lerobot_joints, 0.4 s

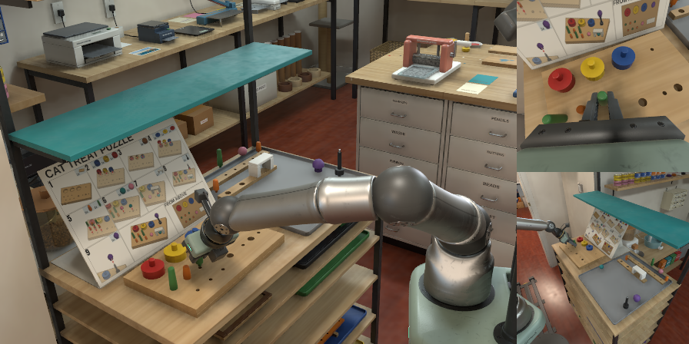R joints -70 53 -73 105 32 30 35, 617 91 61, 50 -42 -76, -64 -77 0, 16. Torso joints 438. Base. Camera 192 1165 832, 22 -87 -44, -97 -22 -5
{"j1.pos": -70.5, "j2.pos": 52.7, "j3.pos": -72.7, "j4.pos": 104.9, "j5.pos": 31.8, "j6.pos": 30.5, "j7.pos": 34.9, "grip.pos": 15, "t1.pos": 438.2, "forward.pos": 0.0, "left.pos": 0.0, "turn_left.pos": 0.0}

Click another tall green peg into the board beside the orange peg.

{"j1.pos": -69.8, "j2.pos": 52.9, "j3.pos": -72.4, "j4.pos": 104.3, "j5.pos": 31.6, "j6.pos": 31.5, "j7.pos": 34.5, "grip.pos": 0, "t1.pos": 438.2, "forward.pos": 0.0, "left.pos": 0.0, "turn_left.pos": 0.0}
